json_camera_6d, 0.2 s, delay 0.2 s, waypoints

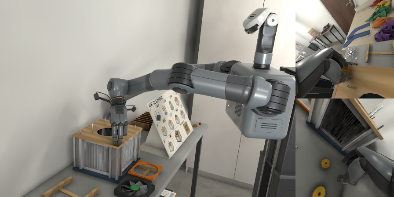R -202 206 1518, -14 91 40, -43 30 -85, 43, tips 17 17 124, 26 77 125, 6 77 124, -13 40 67. L -132 166 1154, -6 95 29, -26 -30 92, 23, tips 17 -27 124, 25 -66 124, 6 -67 125, -13 -40 66. Base. Camera 697, 6 -95 -29
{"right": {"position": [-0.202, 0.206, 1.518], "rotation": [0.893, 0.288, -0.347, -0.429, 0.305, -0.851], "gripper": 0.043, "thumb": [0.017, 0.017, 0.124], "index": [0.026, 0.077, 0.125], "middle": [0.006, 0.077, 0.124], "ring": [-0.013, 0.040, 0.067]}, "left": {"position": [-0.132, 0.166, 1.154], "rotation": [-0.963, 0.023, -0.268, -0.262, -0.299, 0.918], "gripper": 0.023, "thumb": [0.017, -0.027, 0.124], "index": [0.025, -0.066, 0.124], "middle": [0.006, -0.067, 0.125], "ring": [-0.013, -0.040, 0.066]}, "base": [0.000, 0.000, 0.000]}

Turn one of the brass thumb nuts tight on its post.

{"right": {"position": [-0.202, 0.206, 1.518], "rotation": [0.893, 0.288, -0.347, -0.429, 0.305, -0.851], "gripper": 0.044, "thumb": [0.017, 0.016, 0.124], "index": [0.027, 0.077, 0.125], "middle": [0.006, 0.077, 0.124], "ring": [-0.013, 0.041, 0.067]}, "left": {"position": [-0.132, 0.166, 1.154], "rotation": [-0.947, -0.144, 0.286, 0.315, -0.259, 0.913], "gripper": 0.008, "thumb": [0.017, -0.035, 0.122], "index": [0.025, -0.065, 0.124], "middle": [0.006, -0.063, 0.123], "ring": [-0.013, -0.040, 0.065]}, "base": [0.000, 0.000, -0.001]}
